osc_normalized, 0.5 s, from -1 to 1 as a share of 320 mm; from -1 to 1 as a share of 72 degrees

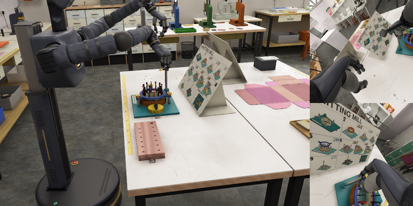R 582 71 171, 2 -5 -100, 78 -63 5, 1, tips 13 36 124, 16 58 126, 7 45 63, -10 43 56, -22 42 51. L 550 376 317, 0 0 -100, -91 42 0, 25, tips 15 -27 124, 24 -67 126, 6 -67 125, -10 -40 66, -22 -39 59. Base. Camera 576 -1403 629, -4 91 -41, 100 3 -3

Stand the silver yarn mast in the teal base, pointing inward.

[0.000, 0.000, 0.000, 0.000, 0.000, 0.000, 0.82, 0.002, -0.017, 0.000, -0.005, 0.017, -0.002, 0.000, -0.003, 0.025, 0.002, -0.008, 0.025, 0.002, -0.008, 0.018, 0.000, 0.000, 0.000, 0.000, 0.000, 0.000, 0.47, 0.000, 0.000, 0.000, 0.000, 0.000, 0.000, 0.000, 0.000, 0.000, 0.000, 0.000, 0.000, 0.000, 0.000, 0.000, 0.000, 0.000, 0.000]
